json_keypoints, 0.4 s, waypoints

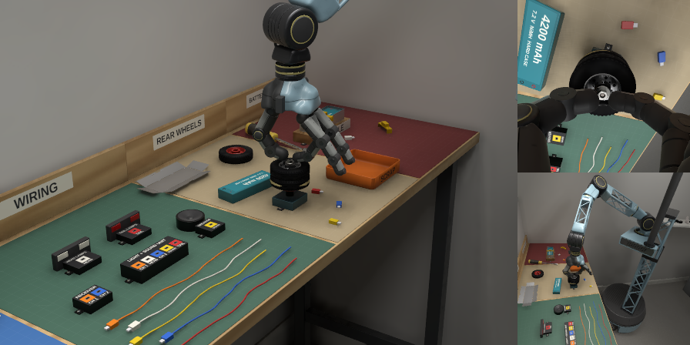R 285 650 101, 0 0 -100, -48 -88 0, 9, tips 0 -17 158, 30 116 164, 0 15 160, -30 115 164. Base. Camera -1209 875 712, 92 -10 -39, -11 -99 -2
{"arm": {"points": [285.3, 650.3, 221.5, 292.1, 662.9, 101.4, 278.0, 637.3, 101.5], "thumb": [0.0, -17.2, 157.9], "index": [30.3, 116.0, 163.9], "middle": [0.0, 15.3, 160.4], "ring": [-30.3, 115.2, 163.9]}, "base": [0.0, 0.0, 0.000]}

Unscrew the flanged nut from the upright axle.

{"arm": {"points": [285.7, 650.9, 223.7, 299.2, 656.0, 103.7, 271.4, 645.6, 103.8], "thumb": [0.0, -17.8, 158.0], "index": [30.3, 124.4, 156.9], "middle": [0.0, 15.5, 160.3], "ring": [-30.3, 124.4, 157.4]}, "base": [-0.1, 0.0, 0.000]}
